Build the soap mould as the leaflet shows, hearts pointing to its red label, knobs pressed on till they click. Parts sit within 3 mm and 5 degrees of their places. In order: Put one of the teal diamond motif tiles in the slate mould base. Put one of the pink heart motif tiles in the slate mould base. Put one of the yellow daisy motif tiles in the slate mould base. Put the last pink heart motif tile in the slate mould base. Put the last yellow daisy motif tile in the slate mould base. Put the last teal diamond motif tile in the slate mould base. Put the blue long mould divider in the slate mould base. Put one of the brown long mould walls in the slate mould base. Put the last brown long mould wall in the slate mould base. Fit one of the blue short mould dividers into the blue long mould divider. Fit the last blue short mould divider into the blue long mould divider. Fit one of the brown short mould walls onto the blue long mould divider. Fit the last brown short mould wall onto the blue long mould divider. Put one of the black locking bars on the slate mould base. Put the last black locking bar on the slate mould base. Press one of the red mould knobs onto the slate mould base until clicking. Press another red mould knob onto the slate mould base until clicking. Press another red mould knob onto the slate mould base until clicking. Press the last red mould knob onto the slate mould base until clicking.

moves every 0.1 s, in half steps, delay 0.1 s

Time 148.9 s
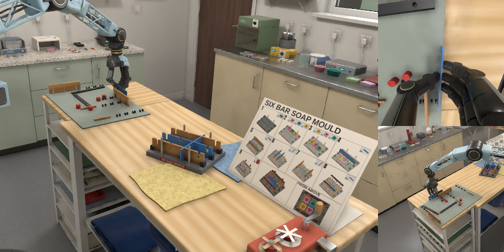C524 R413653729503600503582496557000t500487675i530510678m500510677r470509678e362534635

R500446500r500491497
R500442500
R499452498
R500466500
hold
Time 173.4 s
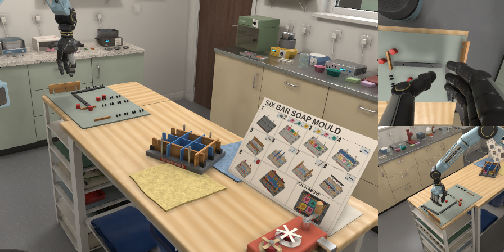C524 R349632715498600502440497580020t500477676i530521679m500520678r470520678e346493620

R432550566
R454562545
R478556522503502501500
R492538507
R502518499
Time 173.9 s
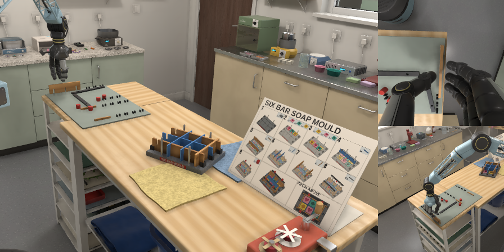C524 R335644728498600502442497581020t500477676i530521679m500520678r470520678e337509632

hold
R502500499
hold
R500504500t500499500i500501500m500501500r500501500
R500518500502498499500t500496500i500504500m500504500r500504500
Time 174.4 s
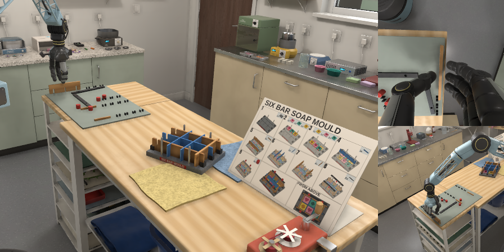C524 R335646728498600503442496581020t500477676i530521679m500520678r470520678e337510633

R500534500502496499500
R499538498
R500530500
R500516500
hold
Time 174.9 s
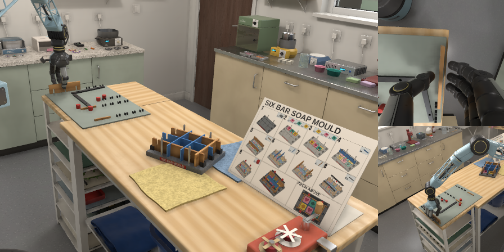C524 R335654728498600503441496580028t500473676i530525679m500524678r470524678e338514634

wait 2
Rt500505500i500495500m500497500r500496500
Rt500506500i500494500m500495500r500494500
Rt500506500i500494500
Rt500506500i500493500m500495500r500494500
Rt500506500i500494500m500495500r500494500
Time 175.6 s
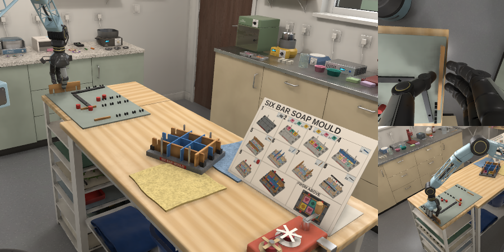C524 R335654728498600504441496580020t500478676i530520679m500520678r470519678e338515635

Rt500506500i500494500m500495500r500494500
Rt500506499i500493499m500495500r500494499
Rt500506499i500493499m500495500r500494499
Rt500501500i500498500m500495500r500494500
Rm500495500r500499500
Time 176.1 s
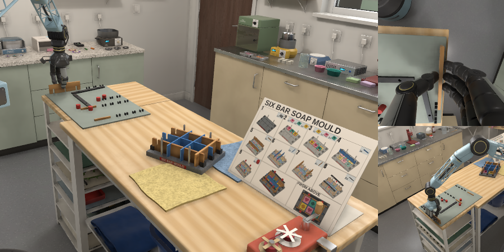C524 R335654728498600504441496580007t500484676i530512679m500514678r470512678e338515635

Rt500502499i500498499m500499499r500499499
Rt500508497i500495498m500498499r500497498
Rt500514494i500492497m500495498r500493497
Rt500518492i500490496m500492497r500491496
R500492500
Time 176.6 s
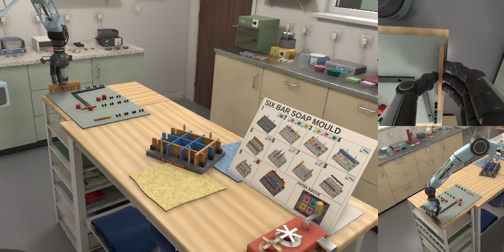C524 R335654728498600504441496580004t500484676i530511679m500512678r470512678e338515635

R500480500t500516493r500490496
R500468500
R500464500r500491497
R500472500
hold
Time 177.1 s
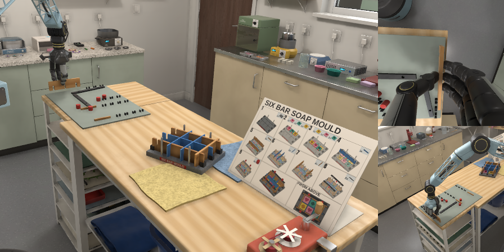C524 R335648728498600504441496580003t500485676i530511679m500511678r470511678e337511633

hold
hold
hold
R503468497
R509438490
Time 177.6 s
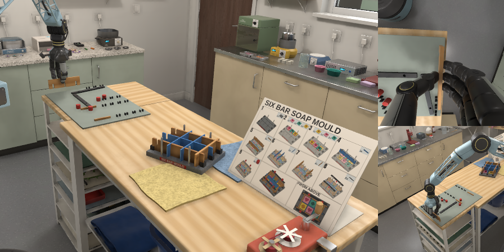C524 R335647728498600503441496580003t500485676i530511679m500511678r470511678e337511633

R525414474
R542414456500498500500
R561428437500496500500
R575450419498494501500
R587472408499492503500
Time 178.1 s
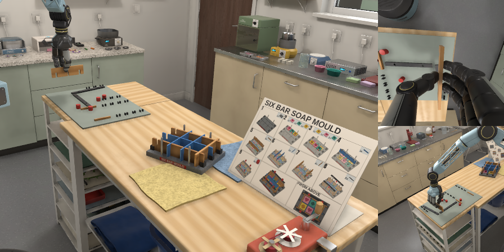C524 R346627717498600504439495579003t500485676i530511679m500511678r470511678e342494622

R592488405499492503500e550450442
R593498402498494501500
R591500403498494501500
R593498402498494501500
R595498401498494501500
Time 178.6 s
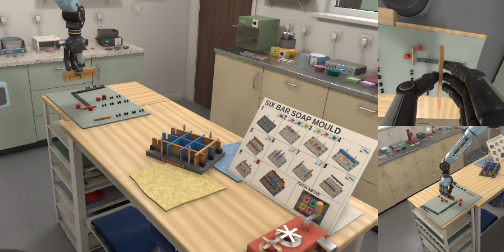C524 R369625693497600504434495575003t500485676i530511679m500511678r470511678e355481606

R593498402500494500500
R591500403500492500500
R593500402498492501500
R593500402498494501500
R592498405500494500500
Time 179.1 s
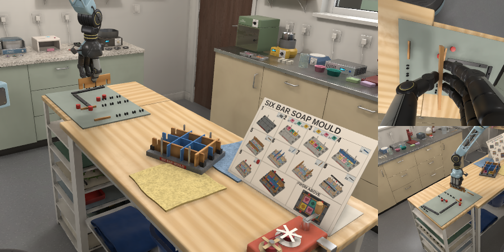C524 R394625667497600504429495570003t500485676i530511679m500511678r470511678e369473591

R591498403499494498500
R593500402497494499500
R593500402498494501500
R593498402500494500500
R592498400500494500500
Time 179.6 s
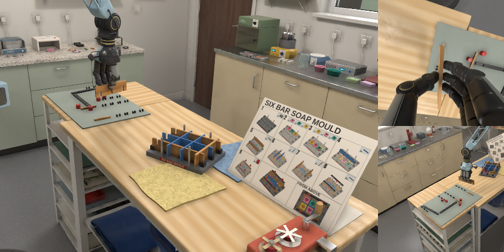C524 R419625641497600504425495566003t500485676i530511679m500511678r470511678e381470574

R591500403500494500500
R592502405498492501500
R593500402498492501500
R591500403500494500500e536506445
R591500403500494500500
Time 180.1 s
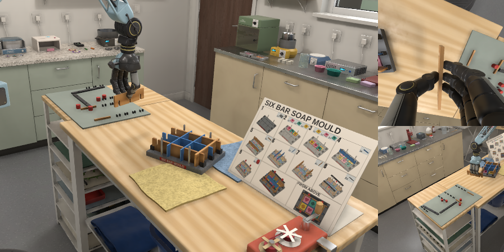C524 R443625616496600504421494561003t500485676i530511679m500511678r470511678e393471558

R591500403499494498500
R593500402499494498500
R593500402500494500500
R591502403500494500500
R588506406
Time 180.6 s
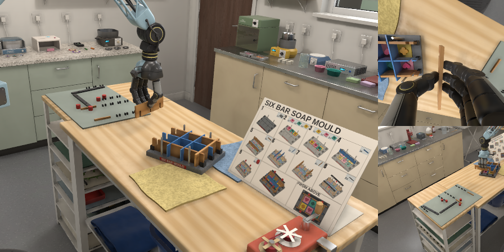C524 R468625590496600504418494556003t500485676i530511679m500511678r470511678e403474542

R577512418499498498500
R564518433499498498500
R540522456
R522522478
R507514491
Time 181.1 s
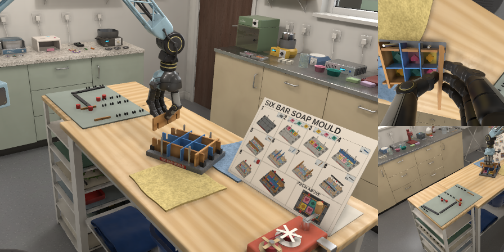C524 R485629573496600504416494555003t500485676i530511679m500511678r470511678e412481531

hold
hold
hold
R498522505503500501500
R498542505
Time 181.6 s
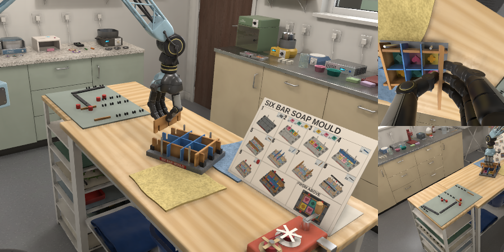C524 R485630572496600504416495555003t500485676i530511679m500511678r470511678e414483531

R499548503
R501536502
R498530501
R500528500
R500530500
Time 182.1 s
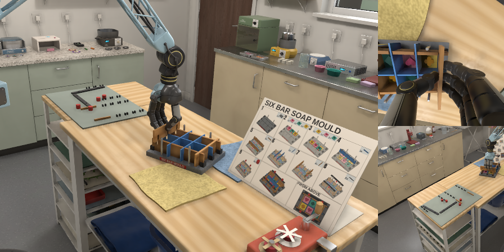C524 R485641573495600505417494555003t500485676i530511679m500511678r470511678e418488532

R500530500
R500528500
R502528499
R499526498
R500522500t500515494r500490496
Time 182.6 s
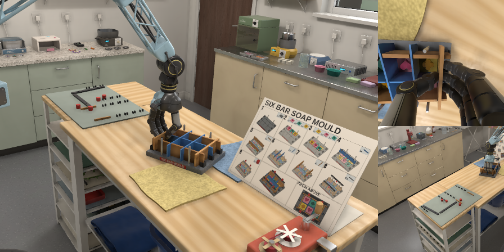C524 R485649573495600505417494555003t500485676i530511678m500511678r470511678e422493533

R500512500
hold
hold
R500500500
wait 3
Rt500513495i500492497m500493497r500492497
Rt500505498i500497499m500497499r500496499
Rt500499500i500501500m500501500r500501500
hold
Rt500499500i500501500m500501500r500501500
Ri500501500m500501500r500501500
Rt500498500i500502500m500502500r500502500
Rt500494499i500507499m500506499r500507499
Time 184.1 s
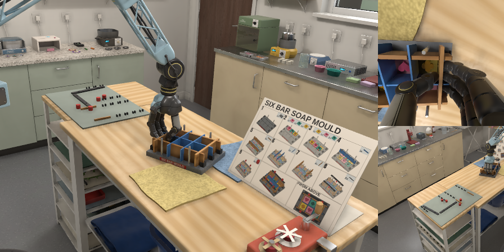C524 R485651573496600505417494555007t500483676i530513679m500513678r470513679e423495533

Rt500492499i500508499m500507499r500507499
Rt500495500m500506500
Rt500498500i500503500
hold
R500498500
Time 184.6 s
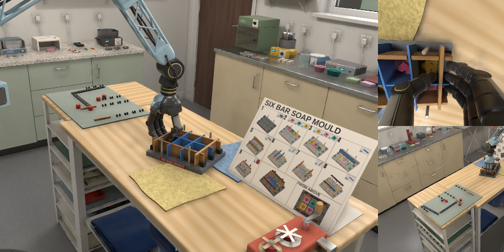C524 R485651573496600505417494555020t500477676i530520678m500520678r470520678e423495533

R500484500
R500464500
R500440500
R500426500
R500432500
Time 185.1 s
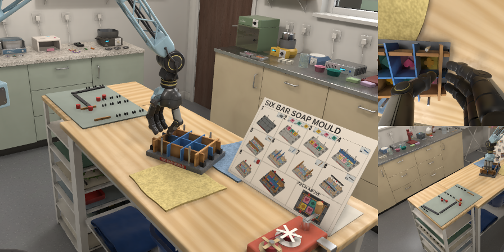C524 R485642573496600505417494555020t500477676i530520678m500520678r470521678e420491532

R498448501501500502500
R500470500
R500488500
hold
hold
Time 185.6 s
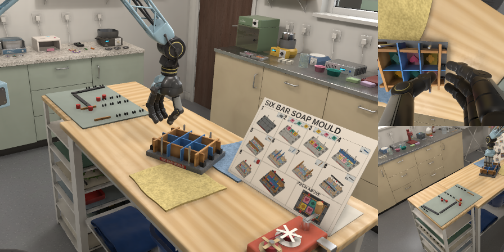C524 R485632573495600505417493555020t500477676i530520678m500520678r470521678e415484530

hold
Rt500494503i500511503m500507503r500511504
Rt500473507i500534507m500528506r500534507
Rt500450506i500578495m500546505r500579494
Rt500442499i500587481m500559498r500586481
Rt500451493i500568474m500547494r500568475
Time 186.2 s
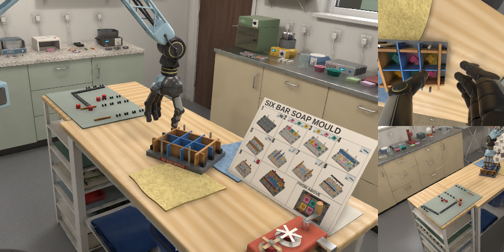C524 R485633573495600505417493555083t500447684i530571683m500553685r470572683e415484530

Rt500471493
Ri500515488r500513490
Rt500493498r500505495
R498500501t500498499m500500499r500505496
R488488513t500503499m500496500
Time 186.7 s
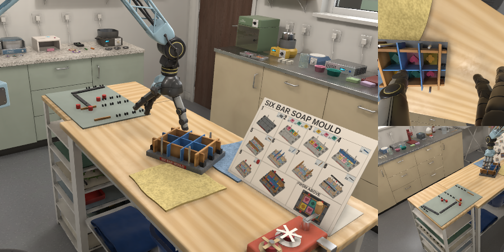C524 R485633573495600505417493555153t500408677i530624657m500590678r470621661e415484530

R471472533500498500500t500507500m500492500
R445470561500492500500t500509499m500490500
R423480584498484501500t500510499m500490499
R411490597497478499500t500509499m500490499
R408494602499474498500t500508500m500490500
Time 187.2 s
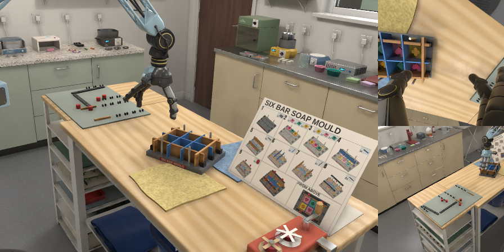C524 R472627587495600504412494548135t500420676i530625657m500577678r470623659e409479536

R408496602500472500500t500506500m500489500
R410500599500472500500t500506500m500489500
R408500602500472500500t500507500m500488500
R408500600500472500500t500508499m500488500
R408498600500472500500t500508499m500488500
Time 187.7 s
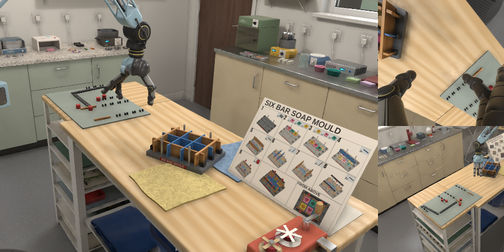C524 R448627613496600502403495524109t500429676i530625657m500561678r470623659e401474550

R410500599499472498500t500508499m500488500
R408500602499472498500t500508500m500489496
R408500602500472500500t500509500m500488491
R410500599500472500500t500510500m500489486
R409500597500472500500t500510500m500490486e470508566
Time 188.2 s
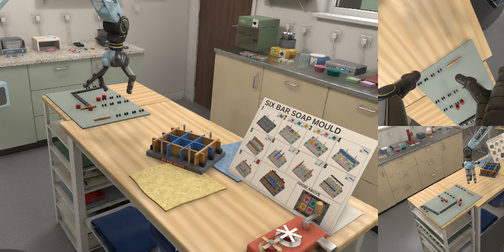C524 R424627639497600501400497499078t500440676i530625657m500542672r470623659e394474565

R408500600501472497500t500510500m500490491e468510566
R408500602501472497500t500510495m500490495e469516564
R408500600500472500500t500511490m500490499e471522563
R410500599500472500500t500511485m500494499
R410500599501472497500t500511486m500495500
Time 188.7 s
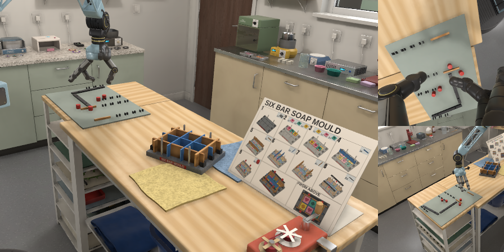C524 R399627665498600499404497473047t500456670i530625657m500527660r470623659e386478582

R410504599501470497500t500510491m500497500
R413518596502472499500t500508496
R420538587502474499500t500507499
R432564572502476499500t500506500
R446586557502478499500t500506501
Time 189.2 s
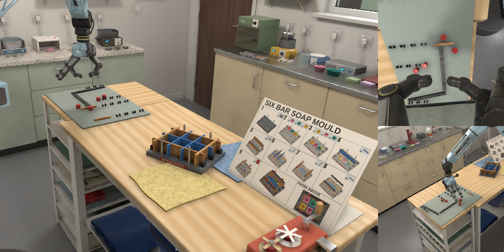C524 R377632690499600499414499450030t500470657i530625657m500523660r470623659e379488600

R466598535502482499500t500503500i500499501m500497499
R481594519504488499500t500499500i500499500m500499500
R492572507t500502500i500499500
R499548503i500501499m500501500r500503498
R502524499502500499500
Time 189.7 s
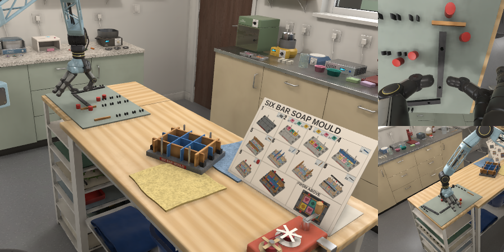C524 R369654698500600500420500440025t500473658i530623658m500522660r470623659e377505615

Rm500501500r500501498
R501500497r500501499
hold
hold
hold
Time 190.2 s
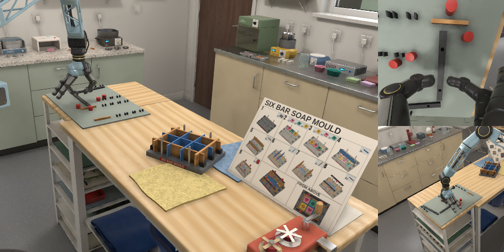C524 R370657697500600500420500440024t500475658i530625656m500522660r470625656e377507616

R502520499
R502542499
R500546500
R500534500
R500516500
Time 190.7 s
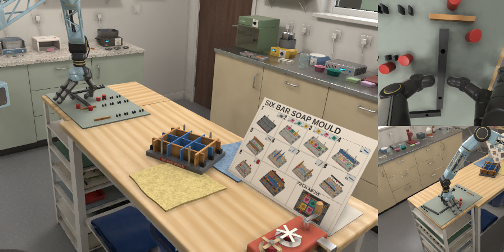C524 R370664698500600500420500440024t500475658i530625656m500522660r470625657e378511618

R500506500500498500500
R500500500
R500500500500500500500
Rt500502500m500499500
R500500500t500505500m500495500
hold
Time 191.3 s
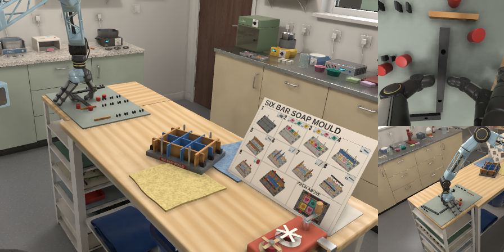C524 R370665698500600500420500440024t500475658i530625656m500522660r470625657e378513619

Rt500504500m500495500
Rt500504500m500495500
Rm500501500
Rt500499500m500499500
Rt500501498i500497503m500495497r500497502
Rt500503497i500493506m500490495r500493506
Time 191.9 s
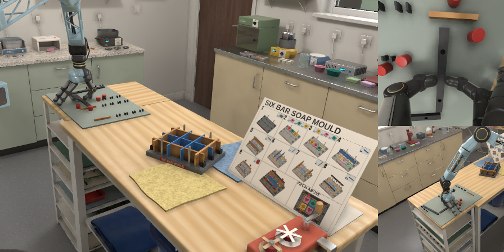C524 R370665697500600500420500440015t500481659i530625656m500518660r470625657e378513619

Rt500506496i500493506m500488494r500493506
Rt500505497i500492506m500491496r500492506
R502498499t500503498i500492506m500494498r500492506
R502498499t500502499i500492506m500497499r500492506
R502496499i500492505r500493505
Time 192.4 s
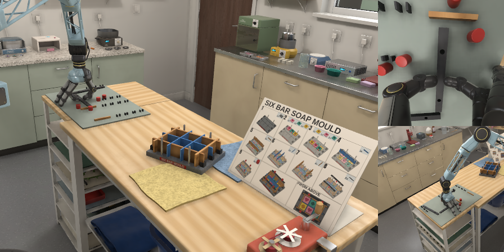C524 R370665697500600500420500440011t500481657i530617663m500515659r470616663e378512619

R500494500t500503499i500495504m500495498r500494504
R500486500i500495503r500494504
R500476500t500504499i500495503m500494498r500495503
R500466500t500505498i500497502m500493497r500496503
R500462500t500506497i500496502m500492496r500495503
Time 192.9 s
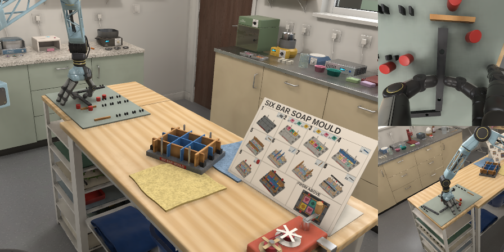C524 R370662697500600500420500440011t500481658i530609669m500515660r470609669e378510618

R500464500i500495503m500491496r500495503
R500470500t500507497m500490495
R500482500t500507496i500494503m500489494r500495502
Rt500508496i500494503m500488494r500495503
Ri500494503r500494503
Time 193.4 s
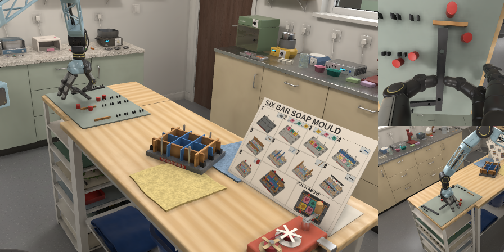C524 R370654697500600500420500440011t500481658i530603673m500515660r470602673e378505615

hold
R500494500i500496502r500496502
R503470497500502500500
R510440492500506500500
R526418478500516500500
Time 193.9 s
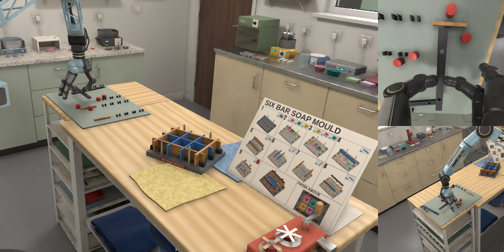C524 R370652697500600500420500440010t500481658i530596676m500515660r470596676e378504614

R548414462500528500500
R571430443500540500500
R588450431500550500500
R600474421498558501500
R605490417498560501500
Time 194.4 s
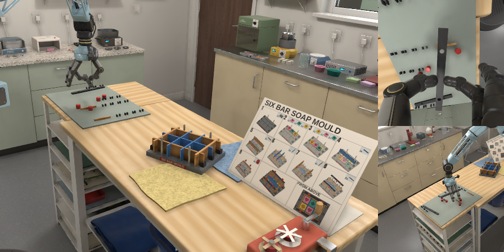C524 R384634686500600501406501465010t500481658i530595676m500515660r470595676e380488600

R606498415498560501500
R606500415500558500500
R604498415500558500500
R604498415498560501500
R604500415498560501500
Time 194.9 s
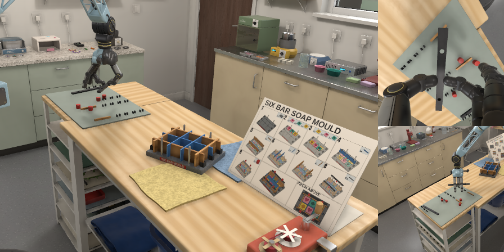C524 R412632664500600501402500519010t500481658i530595676m500515660r470595676e386482587

R604500415499560498500
R606500415499560498500
R604498415499558498500
R604500415499558498500
R605500417499560498500
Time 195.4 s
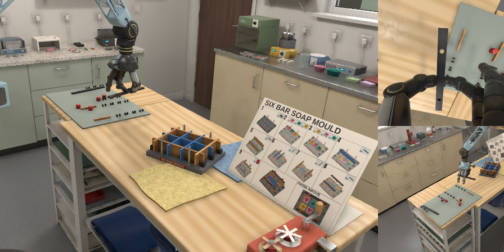C524 R440632642500600500427500568010t500481658i530595676m500515660r470595676e393480577

R605500417500560500500e528510478
R604500415500560500500
R604498415499560498500
R604500415499558498500
R604500415499558498500
